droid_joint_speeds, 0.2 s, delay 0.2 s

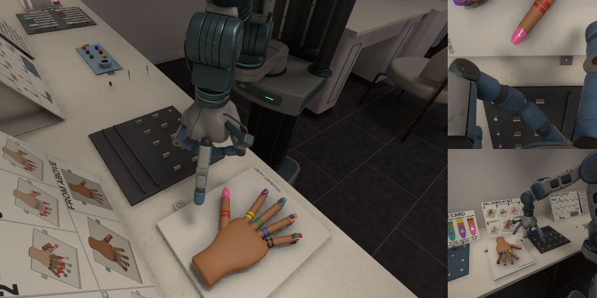R joints -5 -18 16 109 0 56 82, 558 149 98, -2 -1 -100, 50 -87 0, 2, tips 0 -10 128, 105 0 152, 0 11 128, -104 0 153. Torso joints 540. Base. Camera 860 379 510, -60 -38 -70, -61 79 9

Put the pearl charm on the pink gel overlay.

[-0.17, 0.06, 0.28, -0.07, 0.02, -0.25, 0.50, 1.00, 0.000, 0.000, 0.000, 0.000, 0.000, 0.000, 0.000, 0.000, 0.000, 0.000, 0.000, 0.000, 0.000, 0.000, 0.000, 0.00]
